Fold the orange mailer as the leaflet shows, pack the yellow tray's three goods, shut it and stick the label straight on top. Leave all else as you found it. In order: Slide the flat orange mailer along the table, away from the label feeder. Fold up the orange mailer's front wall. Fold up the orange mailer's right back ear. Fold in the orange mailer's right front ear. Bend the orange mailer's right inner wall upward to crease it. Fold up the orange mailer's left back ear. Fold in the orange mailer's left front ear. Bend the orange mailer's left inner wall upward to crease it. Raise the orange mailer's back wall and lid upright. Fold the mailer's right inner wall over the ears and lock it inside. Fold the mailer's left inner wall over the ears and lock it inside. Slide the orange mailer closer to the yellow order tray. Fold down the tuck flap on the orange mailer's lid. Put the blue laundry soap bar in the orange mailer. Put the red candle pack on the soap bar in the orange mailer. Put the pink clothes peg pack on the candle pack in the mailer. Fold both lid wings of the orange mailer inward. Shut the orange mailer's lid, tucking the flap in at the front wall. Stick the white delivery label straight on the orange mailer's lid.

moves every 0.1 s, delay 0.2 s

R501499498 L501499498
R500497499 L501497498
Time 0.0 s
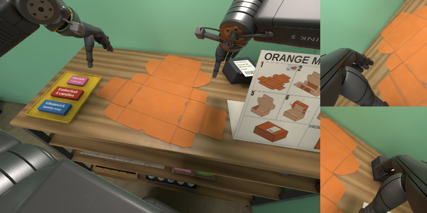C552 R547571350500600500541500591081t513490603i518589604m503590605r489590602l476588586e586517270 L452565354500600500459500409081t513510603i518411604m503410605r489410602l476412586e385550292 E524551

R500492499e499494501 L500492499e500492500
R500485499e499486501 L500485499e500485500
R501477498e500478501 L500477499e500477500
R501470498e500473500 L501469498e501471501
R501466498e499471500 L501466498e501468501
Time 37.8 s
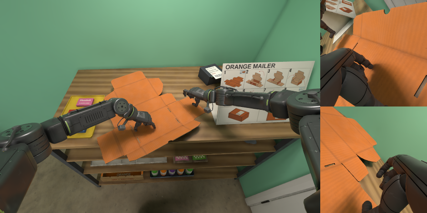C550 R537642382473593526434462565031t513509591i513570592m505537563r492534555l482533550e590567301 L482654346502600501401502485056t515509602i513418605m505463562r491467556l483468550e412587291 E497549

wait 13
R498499500
R493497504502502500500
R484494510504504499500
R474490517507507498500
R467486523509510497500
R463483526509514497500
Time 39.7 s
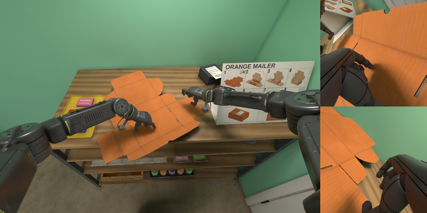C550 R533640385475592531436461566031t513509591i513570592m505537563r492534555l482533550e588569302 L481654346502600501401502485056t515509602i513418605m505463562r491467556l483468550e412587291 E497549

R463481527507518496500
R468481524503521496500e472532501
R477484519498524495500e471534498
R488490510492524495500e471537495
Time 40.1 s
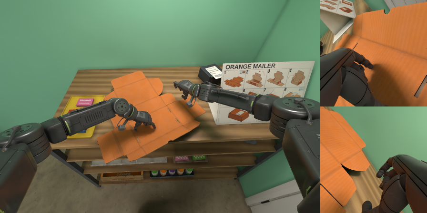C550 R522635394485590541446458573031t513509591i513570592m505537563r492534555l482533550e581577302 L482654346502600501401502485056t515509602i513418605m505463562r491467556l483468550e412587291 E497549

R500498500486524495500e472537492 Li500507501
R509507490480522496500e473536489
R515515481476519497500e474534488
R518520474473515499500e477530487
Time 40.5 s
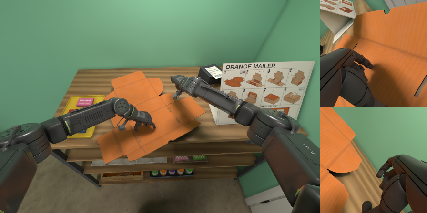C550 R520633395499595532465470589031t513509591i513570592m505537563r492534555l482533550e573588300 L482654346502600501401502485056t514509602i513418605m505463562r491467556l483468550e412587291 E497549

R518521471474512500500e480526488 Li500507502
R515520472477508501500e484520490
R511516476482505501500e488515492
R507510484488503501500e492509496
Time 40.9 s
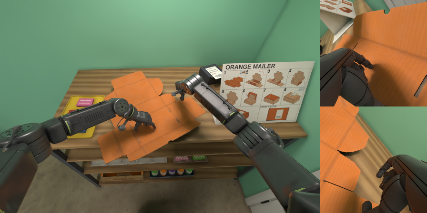C550 R526640386502600504479497598031t513509591i513570592m505537563r492534555l482533550e567597296 L482654346502600501401502485056t514509603i513418606m505463562r491467556l483468550e412587291 E497549

R504505491e495504498
Li501505501
hold
Li501504500
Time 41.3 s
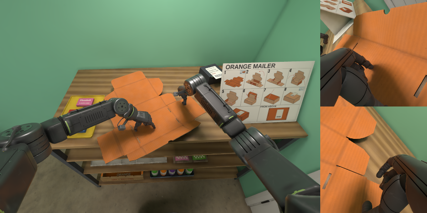C550 R528642382501600493482507598031t513509591i513570592m505537563r492534555l482533550e565600295 L482654346502600501401502485056t514509603i513418606m505463562r491467556l483468550e412587291 E497549

hold
hold
Li500504501
Li500505501
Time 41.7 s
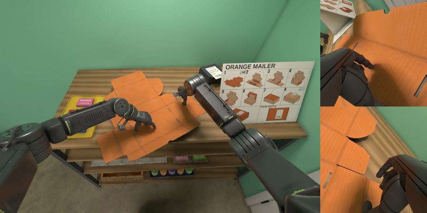C550 R528642382501600493482507598031t513509591i513570592m505537563r492534555l482533550e565600295 L482654346502600501401502485056t515509603i513417605m505463562r491467556l483468550e412587291 E497549

hold
Li500506501
hold
Li501507502
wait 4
Li500506501
hold
Li500505501
hold
hold
hold
Li501504501
Rt500499501i500502502
R500503501t500493507i500507508 L499499498
R499508504t500490512i500512513 L497492499500500499500i500503500
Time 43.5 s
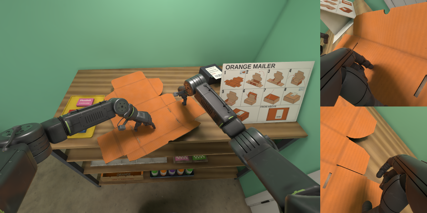C550 R528642382501600493482507598031t513509591i513570592m505537563r492534555l482533550e565600295 L482654346502600501401502485056t515509603i513418606m505463562r491467556l483468550e412587291 E497549

R499512506t500485511i500515509 L491488500500500496500
R498513506500500499500t501487506i501511504 L483486503501500493500t499501501i500499500
R499513506t500491501 L478491503501500492500t497503501i500492499
R498513506 L479497503502500492500t497503500i500492498
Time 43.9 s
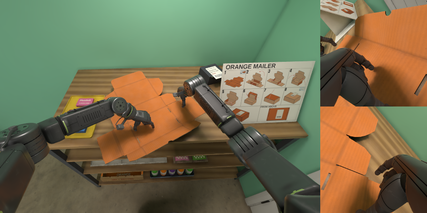C550 R527646383501600493482507598055t513494604i512587604m505537563r492534555l482533550e563599295 L479651346505600501401505485053t516507603i513420606m505463562r491467556l483468550e410586289 E497549

R499513506 L485504502i500494498
R499513505t499499500 L492509501
R500511503 L497509500500500499500
R500510501 L500505499
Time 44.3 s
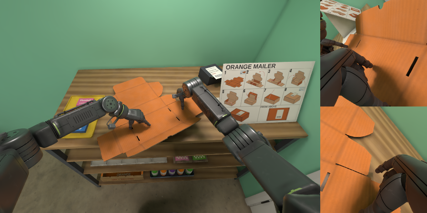C550 R527650386502600493482507598060t513490603i513589604m505537563r492534555l482533550e560598297 L474652347512599502402512485059t513510603i513414605m505463562r491467556l483468550e407588286 E497549

R501509499
R500508498
R499506496
R499503493
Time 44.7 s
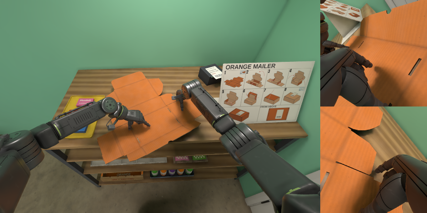C550 R527653386502600493482507598060t512490603i513589604m505537563r492534555l482533550e558598297 L474653347512599502402512485060t513511603i513414605m505463562r491467556l483468550e407589286 E497549

R498500491
R499500489
R505500484
R513500477
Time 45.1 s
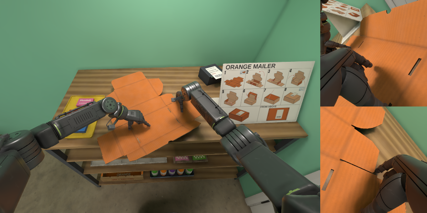C550 R526654384502600493482507598061t512490603i513589604m505537563r492534555l482533550e559600296 L474653347512599502402512485060t513510603i513413605m505463562r491467556l483468550e408589286 E497549

R519500471i499499500
R521499467
R521499466
R520500465i500498501
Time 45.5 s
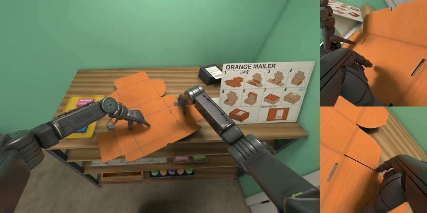C550 R531654377502600494482507598061t512490603i513590603m505537563r492534555l482533550e568605289 L474653347512599502402512485061t513512603i513413605m505463562r491467556l483468550e408589286 E497549

R518500464 Lt500498500
R517500463
R515500463 Lt500497500
R514500463 Lt500496500
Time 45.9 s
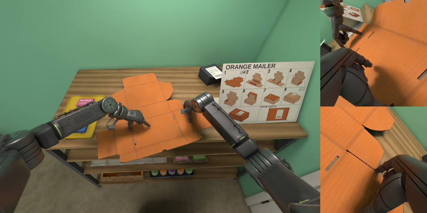C550 R537654365502600494482506598061t512490603i513590604m505537563r492534555l482533550e578609279 L474653347512599502402512485061t513512602i513413604m505463562r491467556l483468550e408589286 E497549

R512500462 Lt500495501
R511500462e525501475
R508500470i500498501e519500481
R504500481 Le501499502
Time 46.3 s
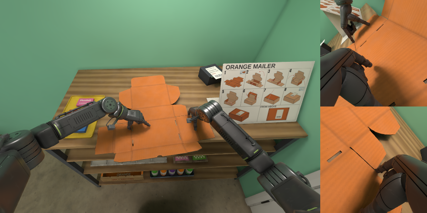C550 R541654354502600494482506598061t512490603i513590604m505537563r492534555l482533550e586611270 L474653348512599502402512485060t512510602i513413604m505463562r491467556l483468550e408589287 E497549

R503496493i500498501
R504491501
R502482501
R498474497i501500500
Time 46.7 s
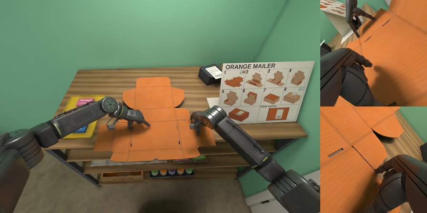C550 R543653349502600493482507598060t512490603i513588604m505537563r492534555l482533550e589611267 L474653348512599502402512485058t513509603i513413604m505463562r491467556l483468550e407588287 E497549

R496477495i500501500
R496485496i500502499
hold
hold
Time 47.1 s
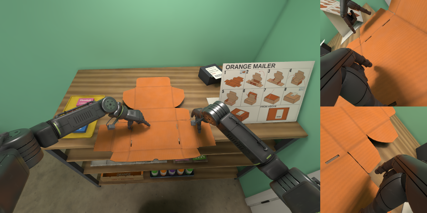C550 R542646349502600493482507598060t512490603i513588604m505537563r492534555l482533550e590609268 L474653348511599502402512485058t513509603i513412604m505463562r491467556l483468550e407588287 E497549

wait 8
Lt501498500
hold
hold
hold
hold
hold
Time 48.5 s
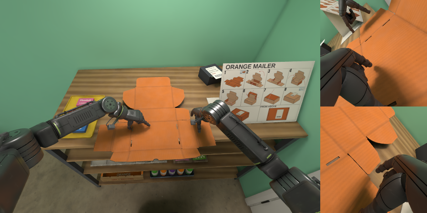C550 R542646349502600493482507598060t512490603i513589603m505537563r492534555l482533550e590609269 L474653348511599502402512485059t513509602i513412604m505463562r491467556l483468550e407588287 E497549

hold
hold
hold
hold
hold
Lt500498500
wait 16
R491487487507497502500t500505501i500490499 L506494499500501501500
R481476475514495503500t500509500i500483491 L513488501499502504500
R472470461519493505500t500511495i500483487 L524488503499504508500t500499501
R468473453520493505500t500513489i500493492 L531494503499505511500t500502501
R466481445519494505500t500511488i500498496 L529505503499505511500t500503501
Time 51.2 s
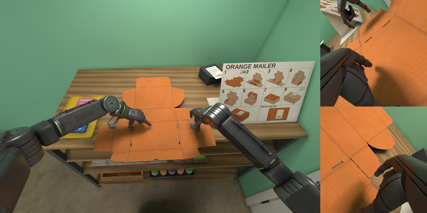C550 R537640343500600505478495597043t513499603i513572596m505537563r492534555l482533550e593610263 L477650348508600501401508487057t513507603i513412604m505463562r491467556l483468550e409586289 E497549

R464490440517495505500t500508499i500494498m500500499r500500499l500500499 L521512502499504508500
R462495437515496505500t500498501i500499498m499500500r500500501l501500500 L511516501t500501500
R461498435514496505500t500501498i500501500m499500500r500500501 L504517499
R461501436514496505500t500500495i500503500m500500501r500500501 L500514499
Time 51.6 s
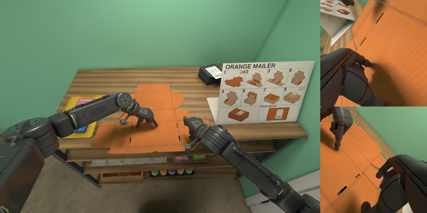C550 R526636326494597524473475593030t513509597i513567592m505537562r492534555l482533550e593615248 L484653349498600499400498492060t513510603i513413604m505463562r491467556l483468550e418586295 E497549

R462507440514496505500t500501495m501500500 Li500498499
R465519456510497504500e480508453
R469531476t500500499e478509470
R476533498
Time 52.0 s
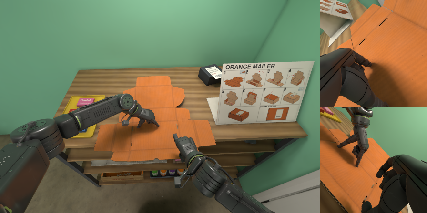C550 R514638309488592538471460587032t513509591i513570592m505537563r492534556l483533550e588619230 L485655350499600500400499492061t512511603i512411604m505463562r491467556l483468550e420587296 E497549

R482528515
R489513525
R494498530 L499508499
R497486532
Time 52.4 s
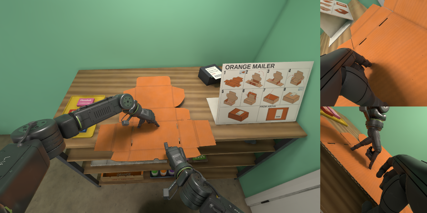C550 R507647310487591540470458586031t513509591i513570592m506537562r492534556l483533550e582622230 L485655350499600500400499492061t513511603i512412604m505463562r491467556l483468550e420587296 E497549

R498481533499500500500
R498482535496500499500
R498487538493500498500 Lt501498500
R498495540491500497500 Li502498499
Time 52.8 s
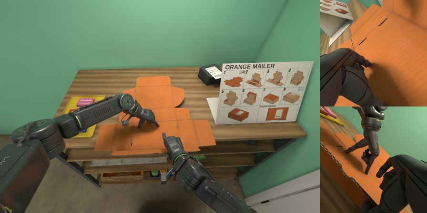C550 R506642320487591539471459586032t513508591i513570592m506537562r492534556l483533550e579623240 L485655350499600500400499492061t512511603i512412604m505463562r491467556l483468550e420587296 E497549

R498502540490500496500t499501500e489497546
R498510539489500496500e488495543 Lt501498501
R498516537489500496500t498502499e488495538
R499520531490500497500e488495530
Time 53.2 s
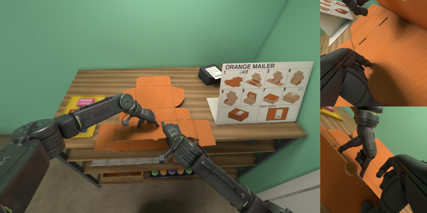C550 R505642332491595529469470590033t514508591i513570592m506537562r492534556l483533550e576623254 L485655350499600500400499492061t513511603i513411604m505463562r491467556l483468550e420587296 E497549

R499520525492500497500t498503499
R500515516
hold
L500508499
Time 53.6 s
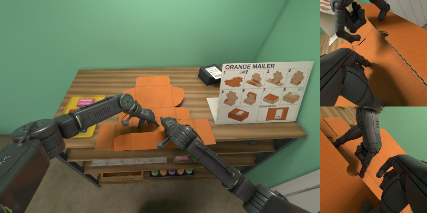C550 R505647340494598519468480593033t513508591i513570592m506537562r492534556l483533550e572621263 L485655351499600500400499492061t512511603i511411604m505463562r491467556l483468550e420587296 E497549

Rt499504499 Lt503498500i505499499
hold
Li506498499
R500508505t498505499 Lt504497501i506498499
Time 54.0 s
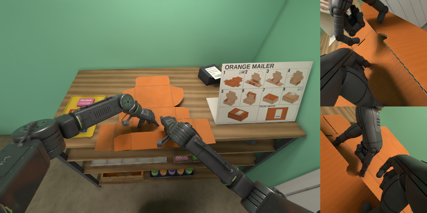C550 R505647341494598518468481593033t513508591i513570592m506537562r492534556l483533550e572621264 L485655351499600501400499492061t511511603i510411603m505463562r491467556l483468550e420588297 E497549

Lt504496501i506497499
Lt505495502i507497499
Li507497499
Lt505494502i507497499
Rt499505499 Li507497499
Li507497499
R501506504t499506499 Lt505496501i507497499
R501496497505500502500 Li507497498
R502485488508500503500 Lt504497500
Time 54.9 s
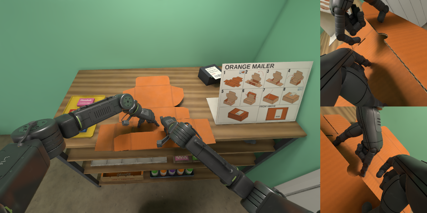C550 R505647340494598518468482593032t512508591i513570592m506537562r492534556l483533550e572621264 L485655351499600501400499491060t513510603i512410603m505463562r491467556l483468550e420587296 E497549

R503473481511498504500
R506466477512496505500 Lt503497500i505496498
R512465483513491506500t500501500 Lt503497500
R518468495513486506500t500499500
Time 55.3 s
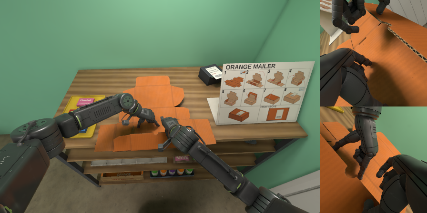C550 R505640335491596527468472590027t512513590i513570592m506537562r492534556l483533550e576622257 L485655350498600500400498491061t515510603i515409603m505463562r491467556l483468550e420587295 E497549

R525476514510482504500 Lt504497501
R530485530506480503500t501497501 Li503497498
R534495545503481502500t501497501 Lt502496501i503497498
R536501554501482502500
